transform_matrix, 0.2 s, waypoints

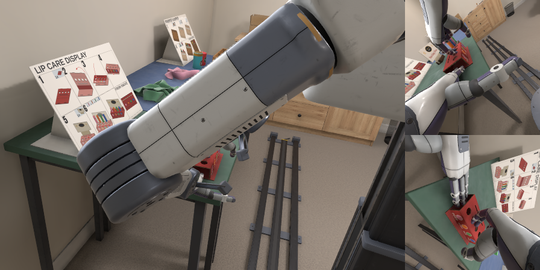R 323 -192 857, -5 -59 -81, 96 18 -19, 60, tips 15 9 125, 24 84 125, 6 85 125, -10 40 66, -21 39 59. L 340 -29 766, 0 -13 -99, -22 97 -13, 96, tips 123 -21 42, 25 -148 91, 2 -161 92, -20 -150 90, -39 -124 84. Base. Camera 113 626 1350, 28 -84 -46, -93 -36 10
right matrix: -0.260 0.964 -0.052 0.323 0.788 0.180 -0.589 -0.192 -0.558 -0.194 -0.806 0.857; gripper: 0.060; thumb: 0.015 0.009 0.125; index: 0.024 0.084 0.125; middle: 0.006 0.085 0.125; ring: -0.010 0.040 0.066; little: -0.021 0.039 0.059
left matrix: -0.974 -0.225 0.004 0.340 -0.223 0.966 -0.130 -0.029 0.026 -0.127 -0.992 0.766; gripper: 0.096; thumb: 0.123 -0.021 0.042; index: 0.025 -0.148 0.091; middle: 0.002 -0.161 0.092; ring: -0.020 -0.150 0.090; little: -0.039 -0.124 0.084
base: 0.000 0.000 0.000

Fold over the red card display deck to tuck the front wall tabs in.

right matrix: -0.264 0.963 -0.058 0.323 0.789 0.181 -0.588 -0.194 -0.555 -0.201 -0.807 0.855; gripper: 0.061; thumb: 0.015 0.009 0.124; index: 0.023 0.082 0.125; middle: 0.007 0.088 0.126; little: -0.021 0.040 0.059
left matrix: -0.968 -0.248 -0.042 0.338 -0.248 0.969 -0.019 -0.019 0.046 -0.008 -0.999 0.748; thumb: 0.123 -0.021 0.043; index: 0.035 -0.147 0.091; middle: 0.013 -0.152 0.104; ring: -0.013 -0.141 0.101; little: -0.040 -0.126 0.082
